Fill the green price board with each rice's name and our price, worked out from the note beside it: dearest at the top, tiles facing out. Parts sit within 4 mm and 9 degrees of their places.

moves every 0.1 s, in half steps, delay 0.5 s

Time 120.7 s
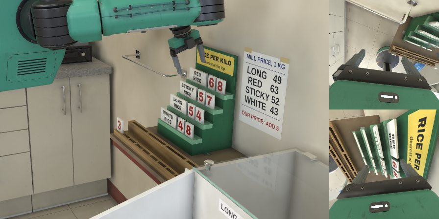C518 R527597667529594516583467545104e527532568 L471573721500600500562500422110e381536738

R475498431498500503500
R483498451
R489498470
hold
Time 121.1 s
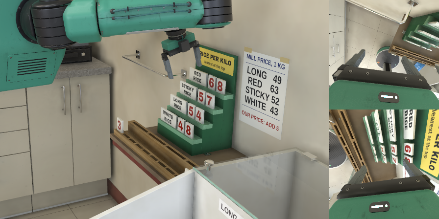C518 R520596648525596514584472546110e530531551 L471573721500600500562500422110e381536738

hold
R498498499
hold
hold
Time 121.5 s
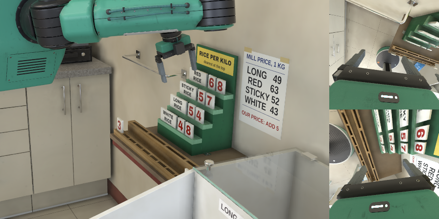C518 R515596633522597513585474546110e530531538 L471573721500600500562500422110e381536738

hold
hold
hold
hold
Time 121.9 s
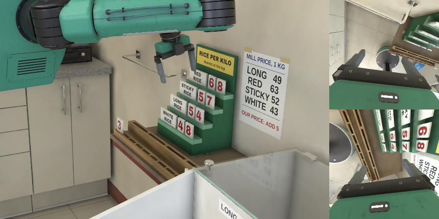C518 R515596631522597513585474546110e530531536 L471573721500600500562500422110e381536738

hold
hold
hold
hold
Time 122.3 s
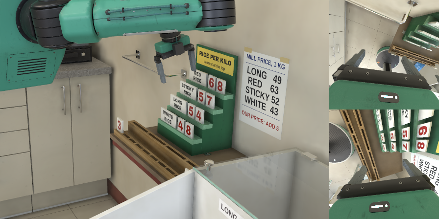C518 R515596631522597513585474546110e530531536 L471573721500600500562500422110e381536738

hold
hold
hold
hold
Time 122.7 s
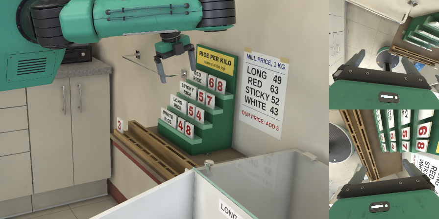C518 R515596631522597513585474546110e530531536 L471573721500600500562500422110e381536738

done
